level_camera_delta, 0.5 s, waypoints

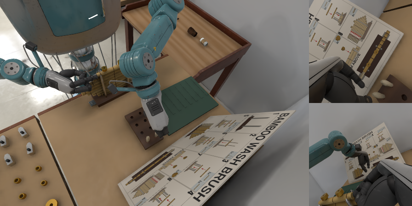R -163 453 383, 83 24 51, 54 -10 -83, 0, tips 21 44 80, 17 48 124, 6 43 75. L 55 500 231, 19 98 9, -45 0 89, 11, tips 15 -28 125, 15 -65 125, 6 -43 74. Base. Camera 586, 7 84 54, 100 -9 0

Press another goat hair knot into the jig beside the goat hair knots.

R498500503500499500500t500500500i502489495m500500500 L499542502500500500501i500500500m500500499 B500500500
